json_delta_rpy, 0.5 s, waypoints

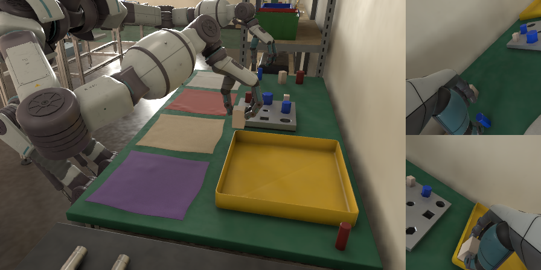R 747 -149 919, 0 0 -100, 100 -3 0, 31, tips 21 30 153, 30 82 154, 6 83 155. L 765 530 895, 0 -1 -100, -94 34 0, 45, tips 21 -25 153, 30 -91 155, 5 -91 155. Base. Camera 840 -1033 1303, -20 86 -47, 97 23 0

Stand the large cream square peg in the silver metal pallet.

{"right": {"position": {"x": 1.9, "y": 194.5, "z": 0.1}, "rotation": {"roll": 0.4, "pitch": 0.0, "yaw": 1.7}, "grip": 0.14, "thumb": {"thumb_x": 0.9, "thumb_y": 11.2, "thumb_z": -2.8}, "index": {"index_x": -0.2, "index_y": -7.8, "index_z": -2.0}, "middle": {"middle_x": 0.1, "middle_y": -4.5, "middle_z": -1.3}}, "left": {"position": {"x": -0.1, "y": 0.2, "z": -0.1}, "rotation": {"roll": -0.1, "pitch": 0.0, "yaw": 0.0}, "thumb": {"thumb_x": 0.1, "thumb_y": 0.3, "thumb_z": 0.0}, "index": {"index_x": 0.0, "index_y": 0.3, "index_z": 0.0}}}
